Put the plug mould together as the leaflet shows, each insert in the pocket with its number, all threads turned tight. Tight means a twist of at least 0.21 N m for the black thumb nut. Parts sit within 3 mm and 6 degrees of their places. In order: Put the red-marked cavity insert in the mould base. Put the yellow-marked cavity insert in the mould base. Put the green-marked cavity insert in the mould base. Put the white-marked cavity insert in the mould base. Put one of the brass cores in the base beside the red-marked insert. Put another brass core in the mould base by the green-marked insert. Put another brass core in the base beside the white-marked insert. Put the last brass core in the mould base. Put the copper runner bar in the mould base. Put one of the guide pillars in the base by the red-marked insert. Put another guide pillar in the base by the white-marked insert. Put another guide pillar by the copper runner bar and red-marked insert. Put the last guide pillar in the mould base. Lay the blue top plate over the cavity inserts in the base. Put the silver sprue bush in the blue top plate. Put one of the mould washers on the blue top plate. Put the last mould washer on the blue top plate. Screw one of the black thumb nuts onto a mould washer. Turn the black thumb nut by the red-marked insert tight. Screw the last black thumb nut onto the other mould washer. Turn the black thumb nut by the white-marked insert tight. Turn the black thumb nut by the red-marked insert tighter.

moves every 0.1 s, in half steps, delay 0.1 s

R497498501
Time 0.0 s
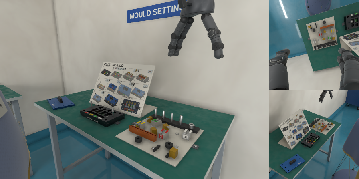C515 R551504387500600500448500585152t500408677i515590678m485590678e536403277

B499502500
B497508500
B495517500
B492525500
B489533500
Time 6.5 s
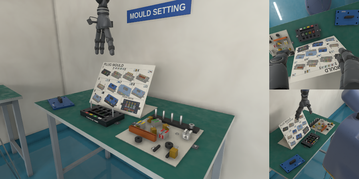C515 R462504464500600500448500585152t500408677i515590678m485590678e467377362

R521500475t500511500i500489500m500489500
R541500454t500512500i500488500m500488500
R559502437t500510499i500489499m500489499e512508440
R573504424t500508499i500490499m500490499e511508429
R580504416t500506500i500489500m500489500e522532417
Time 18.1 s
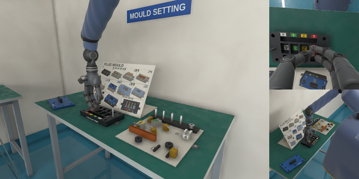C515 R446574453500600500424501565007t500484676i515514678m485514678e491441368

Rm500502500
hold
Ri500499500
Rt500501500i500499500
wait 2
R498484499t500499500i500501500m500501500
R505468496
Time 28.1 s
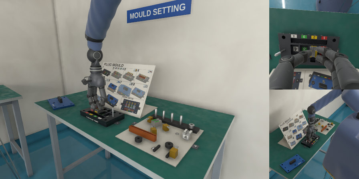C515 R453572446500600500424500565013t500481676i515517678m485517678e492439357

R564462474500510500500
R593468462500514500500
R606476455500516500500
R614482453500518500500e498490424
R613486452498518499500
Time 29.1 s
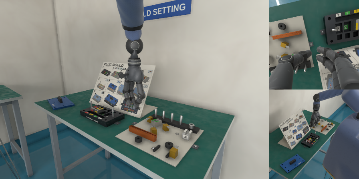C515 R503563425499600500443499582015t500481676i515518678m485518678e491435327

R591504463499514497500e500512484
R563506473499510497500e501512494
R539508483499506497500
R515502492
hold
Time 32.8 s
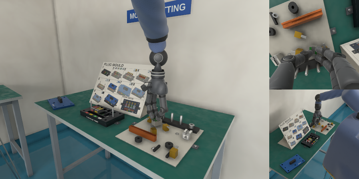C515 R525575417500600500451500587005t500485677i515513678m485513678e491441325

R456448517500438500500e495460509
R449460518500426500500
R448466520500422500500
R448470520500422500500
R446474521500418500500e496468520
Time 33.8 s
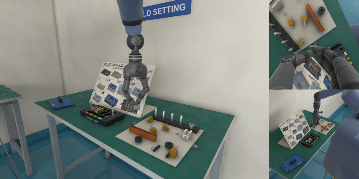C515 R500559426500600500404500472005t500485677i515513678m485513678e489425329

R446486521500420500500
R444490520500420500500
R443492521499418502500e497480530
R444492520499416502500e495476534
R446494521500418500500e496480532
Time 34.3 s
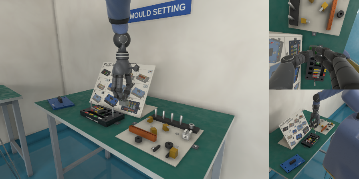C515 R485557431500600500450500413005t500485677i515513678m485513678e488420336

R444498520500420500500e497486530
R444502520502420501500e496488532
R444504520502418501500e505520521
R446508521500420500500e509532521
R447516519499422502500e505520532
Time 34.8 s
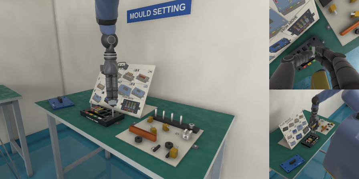C515 R471557436500600500525500403005t500485677i515513678m485513678e488416345

R452522517500430500500e501510539
R460530515500442500500e502512533
R472532510502462501500
R485526503502482501500
R494512499500494500500
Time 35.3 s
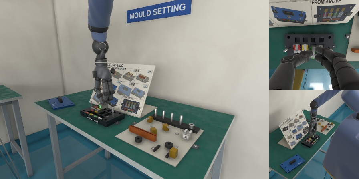C515 R460566440500600500575500434005t500485677i515513678m485513678e489421354

R496502500
R496496503500500500500
R497496501
hold
R498504499
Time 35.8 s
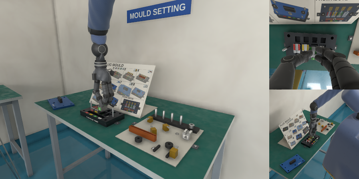C515 R460567440500600500576500435005t500485677i515513678m485513678e489422355

R500510500
R500512500
R500512500
R500510500
R497508501
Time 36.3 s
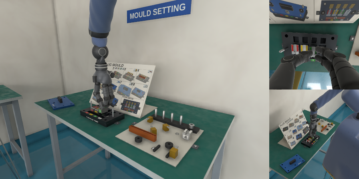C515 R460570440500600500576500435005t500485677i515513678m485513678e489424355

R497506501
R497508501e507528492
R497508501e508540489
R497506501e508536486
R497502501
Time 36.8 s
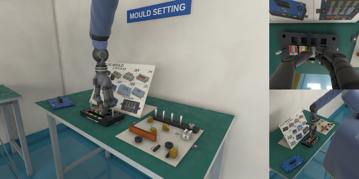C515 R460573440500600500576500435005t500485677i515513679m485513679e491429355

hold
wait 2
R497498501m500486494
Rt500513494i500490495m500490495
Rt500504498i500498498m500498498
Rt500497499i500504499m500503499
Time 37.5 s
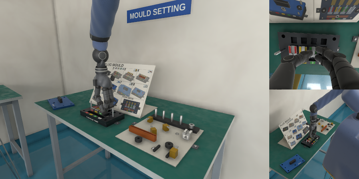C515 R460574440500600500576500435005t500485677i515513678m485513678e491431354

Rt500496500i500504500m500504500
Ri500504500m500504500
hold
Ri500501500m500501500
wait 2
R498482499t500499500i500501500m500501500
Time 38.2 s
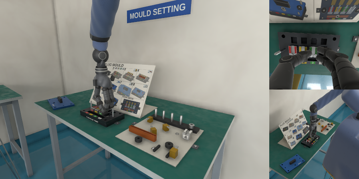C515 R460574440500600500576500435013t500481677i515517678m485517678e491432354

R505462496
R526446485
R554440472
R582448458
R600460445e493478421
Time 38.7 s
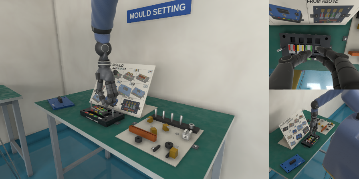C515 R469563435500600500576500435015t500481677i515518678m485518678e490424341

R608474440e493486421
R612482440498502499500e493496433
R609492441e499528431
R612496440e500542432
R610502437e498528449
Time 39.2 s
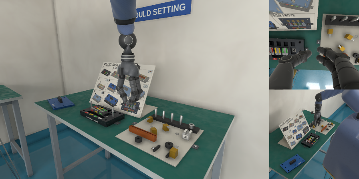C515 R496558421499600500575501434015t500481677i515518678m485518678e488424325

R610502439499502497500
R609502441
R609506441
R609510441
R607514442e502514496
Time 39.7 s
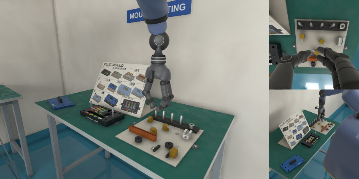C515 R529560403499600500575501434015t500481677i515518678m485518678e488430313

R600516445e503512506
R585516453499502497500
R558512468
R537510479
R515504492
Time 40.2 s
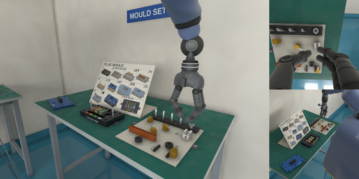C515 R552565391499600500574501433015t500481677i515518678m485518678e488433315

hold
hold
R496496503501500498500
hold
R497500501
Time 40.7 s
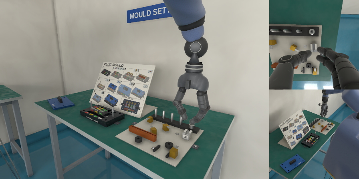C515 R554566390500600500574500433015t500481677i515518678m485518678e488433315

R497510501
R498522504
R498528504
R498528504501498498500
R497524501
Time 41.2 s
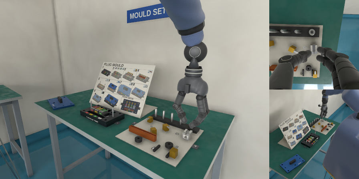C515 R554570390500600500574500433015t500481677i515518678m485518678e489435316

R496520500
R497516501
R497510501
R497506501
R497504501
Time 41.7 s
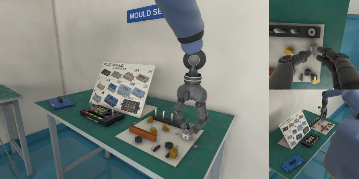C515 R554576391501600501575500434015t500481677i515518678m485518678e490439316

hold
hold
Rt500504500i500496500m500497500
Rt500505500m500496500
Rt500505500i500495500m500496500
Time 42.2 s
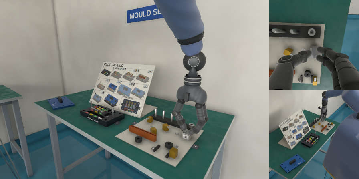C515 R554577391501600501575500434014t500481677i515518678m485518678e490439316

Rt500505500i500495500m500495500
Rt500505500i500501500m500501500
Rt500505500i500501500m500501500
Rt500506497i500494498m500495498
Rt500511494i500488496m500489496
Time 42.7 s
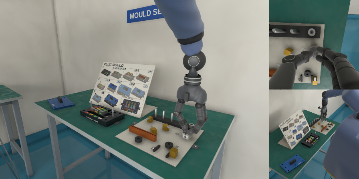C515 R554577391501600501575500434006t500488677i515516679m485517678e490439316

Rt500516491i500483494m500484494
hold
Ri500485494
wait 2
R496484500
R489470503
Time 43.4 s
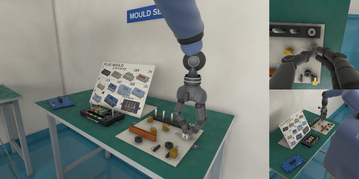C515 R554576390501600501575500434005t500487677i515515679m485515678e490439316

R471452516
R449440527
R425436537
R409438546e494466499
R402444551499498502500
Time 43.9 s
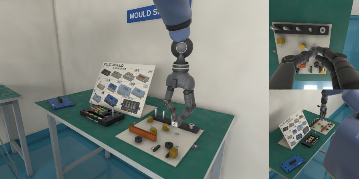C515 R541564397501600501575500434005t500487677i515515679m485515678e488433312

R401448553
R398454554
R396458553
R393464554
R390466556e502482533
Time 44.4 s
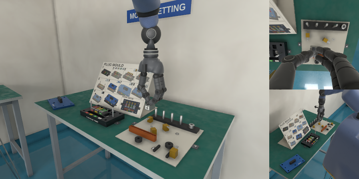C515 R515552410502600500575499434005t500487677i515515679m485515678e487425313

R390474556e503482540
R391480559499498502500e506488544
R389492558e508498552
R390504556e510504558
R396526553e511516563
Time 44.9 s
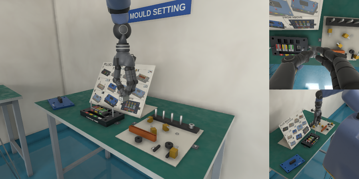C515 R483549427501600500576499435005t500487677i515515679m485515678e488420328

R406544547e513528564
R432560534501498503500e514542551
R455568521e512550541
R476560510e509544525
R491538504
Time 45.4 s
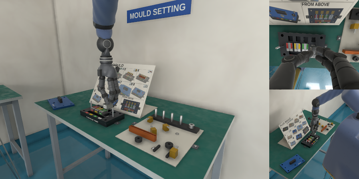C515 R467563434500600500576499436005t500487677i515515679m485515678e491427341

R497514501
R496502500
hold
R497496501
hold
R499502502
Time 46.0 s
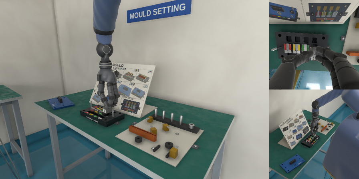C515 R467567435500600500576500435005t500487677i515515679m485515678e491431343

R497510501500502500500
R497512501
R497512501
R497510501
R497508501
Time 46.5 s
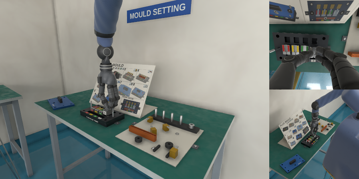C515 R467571435500600500576500435005t500487677i515515679m485515678e492434344

R497506501
R497508501
R497506501
R497504501
R497502501
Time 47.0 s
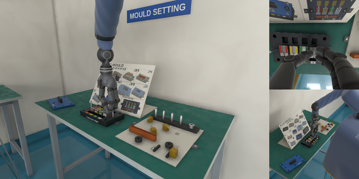C515 R467573435500600500576500435005t500487677i515515679m485515678e492436344

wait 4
Rt500515493i500487495m500487495
Rt500507496i500493497m500493497
Rt500498499i500500499m500500499
Rt500495500i500502500m500502500
Rt500494500i500503500
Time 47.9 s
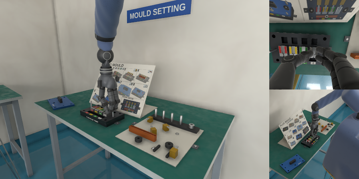C515 R467574435500600500576500435006t500486676i515515678m485515678e492436344

Rt500496501m500503500
hold
Rm500502500
hold
hold
R499482502498504499500t500501500i500499500m500499501
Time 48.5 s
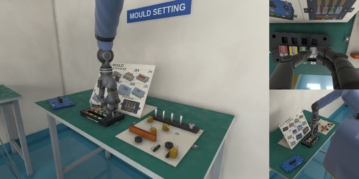C515 R467574435500600500576500435014t500481677i515517678m485518678e492436344

R503466499498510499500
R515456497500532500500m500499500
R528458495500556500500e497486471
R540464494500574500500e498494470
R547472494500584500500e499506472
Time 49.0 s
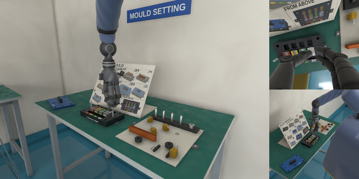C515 R472565434500600500553500415012t500482677i515516678m485517678e491432340

R548482492500590500500e500512470
R548486492500590500500e500512475
R548488492498590499500
R547490494498592499500
R545494493500592500500
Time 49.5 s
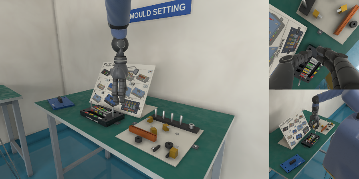C515 R486561432499600500464500407012t500482677i515516678m485517678e491435332

R548496492500592500500e501516482
R548498492498590499500
R547498494499590497500
R548500492499590497500e502524488
R548500492498590499500e500494500
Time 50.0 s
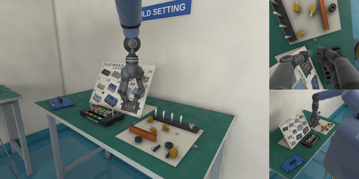C515 R500561429499600500406500466012t500482677i515516678m485517678e492440328

R547500494498590499500e500492504
R547502494499590497500e501510498
R546506491499592497500e502524492
R546506491500590500500e502526492
R543506492500584500500e502522496
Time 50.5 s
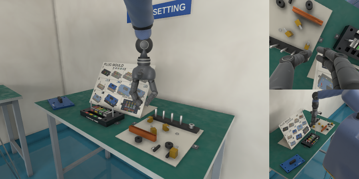C515 R512563427500600500409500540012t500482677i515516678m485517678e492440328

R537508495498574499500e501500510
R526508498499554497500e501494514
R516506500501534498500e501500507
R505502498501516498500e501512498
R501498498
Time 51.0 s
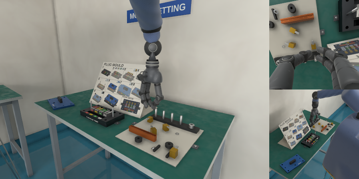C515 R520566426499600500441500581012t500482677i515516678m485517678e492441329

hold
hold
R496510503
R496524503498500499500
R497530501
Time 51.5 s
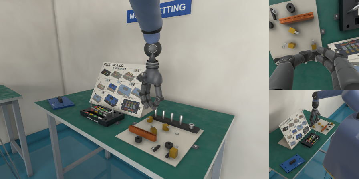C515 R521568426500600500441500581012t500482677i515516678m485517678e492444330

R499528502
R497524501
R496522500
R496516500e501510510
R497510501
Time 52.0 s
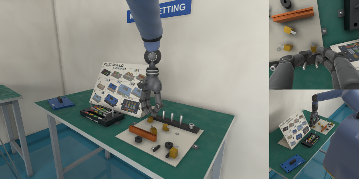C515 R521575426500600500442500581012t500482677i515516678m485517678e493447331

R499506502
R497506501
hold
hold
Rt500505500i500495500m500495500
Rt500506500
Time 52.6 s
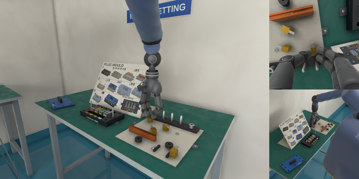C515 R521577426500600500441500581012t500482677i515516678m485517678e493448332

Rt500506500i500494500m500495500
Rt500506500i500494500m500494500
Ri500494500m500495500
Rt500503499i500497499m500498499
Rt500506496i500494496m500496497
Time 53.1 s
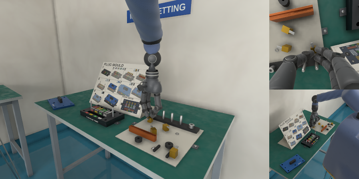C515 R521577426500600500441500581000t500490677i515511679m485509678e493448331

Rt500511494i500490495m500494496
Rt500512494i500488495m500493497
Ri500488495
hold
hold
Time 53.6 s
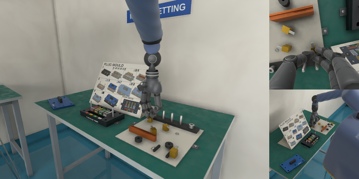C515 R521577426500600500441500581000t500491676i515512679m485504675e493448331

R496484503
R488470505
R466460516
R438458530
R415464543501500503500e500488521
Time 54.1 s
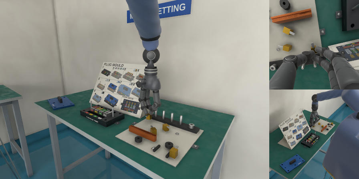C515 R518573428500600500441500581000t500491676i515512679m485504675e493446331

R398472554e502490530
R390478556501500503500e502498538
R388482555501500503500e502500542
R386490554503500504500e501506548
R387490557e501506553
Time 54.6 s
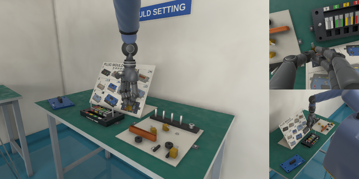C515 R492566441499600501442499581000t500491676i515512679m485504675e493443339

R387494557e501510562
R390496556501500503500e499514565
R400500550503500504500e497514560
R412506541
R438504530
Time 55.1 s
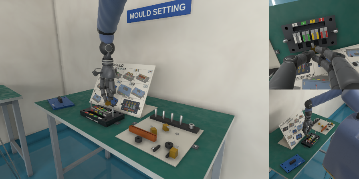C515 R463566456498600502442497581000t500491676i515512679m485504675e493444356

R458506518
R479502509
hold
R499498502
hold
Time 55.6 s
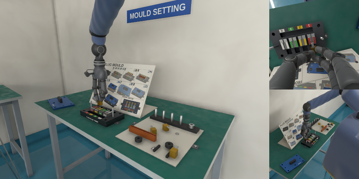C515 R453567460497600503442496581000t500491676i515512679m485504675e492446363

hold
hold
R499504497502506501500
R500510496502510501500
R500514496500510500500
